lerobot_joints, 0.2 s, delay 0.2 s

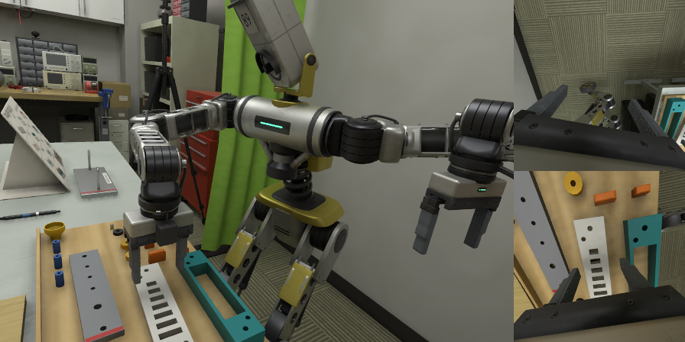R joints 81 0 -85 68 -100 92 -11, 473 52 76, -1 -1 -100, -98 21 1, 72. L joints 80 128 -64 133 -73 99 -113, 169 450 206, 0 0 -100, 86 -51 0, 110. Torso joints 311. Base. Camera 743 481 441, -74 -60 -30, -65 75 11
{"right_j1.pos": 81.2, "right_j2.pos": 0.1, "right_j3.pos": -84.6, "right_j4.pos": 67.7, "right_j5.pos": -100.0, "right_j6.pos": 92.5, "right_j7.pos": -10.7, "right_grip.pos": 65, "left_j1.pos": 80.3, "left_j2.pos": 127.8, "left_j3.pos": -63.6, "left_j4.pos": 132.6, "left_j5.pos": -72.9, "left_j6.pos": 99.3, "left_j7.pos": -112.9, "left_grip.pos": 100, "t1.pos": 310.7, "forward.pos": 0.0, "left.pos": 0.0, "turn_left.pos": 0.0}

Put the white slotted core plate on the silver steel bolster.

{"right_j1.pos": 79.8, "right_j2.pos": -10.9, "right_j3.pos": -85.8, "right_j4.pos": 48.9, "right_j5.pos": -101.7, "right_j6.pos": 88.3, "right_j7.pos": -12.8, "right_grip.pos": 65, "left_j1.pos": 80.3, "left_j2.pos": 127.8, "left_j3.pos": -63.6, "left_j4.pos": 132.6, "left_j5.pos": -72.9, "left_j6.pos": 99.3, "left_j7.pos": -112.9, "left_grip.pos": 100, "t1.pos": 310.7, "forward.pos": -0.1, "left.pos": 0.0, "turn_left.pos": 0.0}
